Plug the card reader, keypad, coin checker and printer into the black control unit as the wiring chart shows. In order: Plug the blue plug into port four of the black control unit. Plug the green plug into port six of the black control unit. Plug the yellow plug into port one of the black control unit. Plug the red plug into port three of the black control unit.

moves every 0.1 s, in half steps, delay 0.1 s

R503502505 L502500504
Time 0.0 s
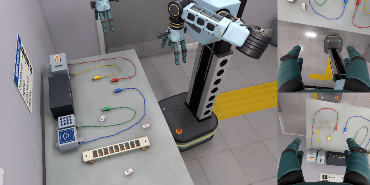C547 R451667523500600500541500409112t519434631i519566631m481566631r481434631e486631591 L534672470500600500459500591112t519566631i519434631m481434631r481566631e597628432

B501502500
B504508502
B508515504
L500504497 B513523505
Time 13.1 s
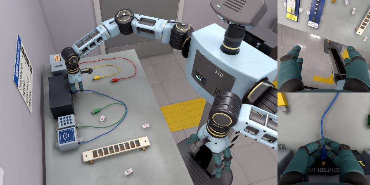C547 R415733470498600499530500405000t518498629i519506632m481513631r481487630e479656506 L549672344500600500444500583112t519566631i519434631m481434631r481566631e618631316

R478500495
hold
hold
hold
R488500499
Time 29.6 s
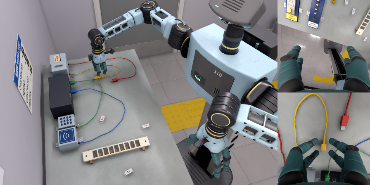C547 R440732505497600498542500409025t519479631i519521631m481521631r481479631e510661538 L548672344500600500444500583112t519566631i519434631m481434631r481566631e618631316

R502538497500508500500
R504544498500508500500
R503538500
R503528500
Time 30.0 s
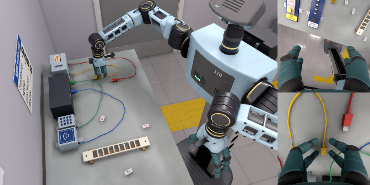C547 R440739505497600499538500408025t519479631i519521631m481521631r481479631e508660537 L548672344500600500444500583112t519566631i519434631m481434631r481566631e618631316

hold
hold
hold
Rt500505500i500495500m500495500r500505500
hold
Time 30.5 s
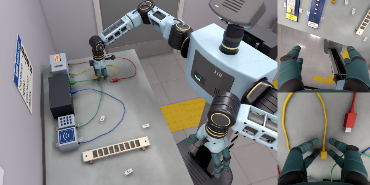C547 R440741505497600499538500407025t519479631i519521631m481521631r481479631e507660537 L548672344500600500444500583112t519566631i519434631m481434631r481566631e619631316

Rt500505500i500495500r500505500
Rt500505500i500495500m500495500r500505500
Rt500505500i500495500m500495500r500505500
Rt500505500i500495500m500501500r500501500
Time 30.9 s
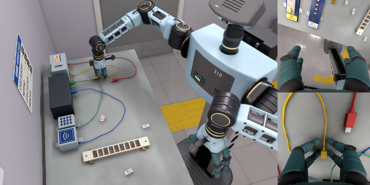C547 R440741505497600499538500407012t519486631i519515631m481516631r481484632e507660537 L548672344500600500444500583112t519566631i519434631m481434631r481566631e618631316

Rt500505500i500495500m500501500
Rt500505500i500495500r500500499
Rt500505500i500495500
Rt500505500i500495500
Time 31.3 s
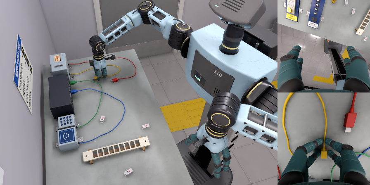C547 R440741505497600499538500407001t519492631i519509631m481517632r481484631e507660537 L548672344500600500444500583112t519566631i519434631m481434631r481566631e618631316

Rt500506500i500494500
Rt500507499i500493499
Rt500505499i500494499
Rt500518490i500474485m500475489r500524489
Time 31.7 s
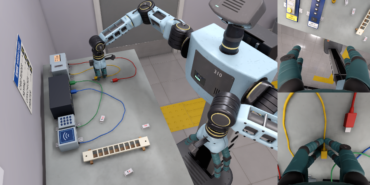C547 R440741505497600499538500407000t519494633i519509633m481517632r481484631e507660537 L548672344500600500444500583112t519566631i519434631m481434631r481566631e618631316

Rt500532477i500457464m500457470r500542471
Rt500540465i500449443m500449452r500549453
R502500501t500538466
hold
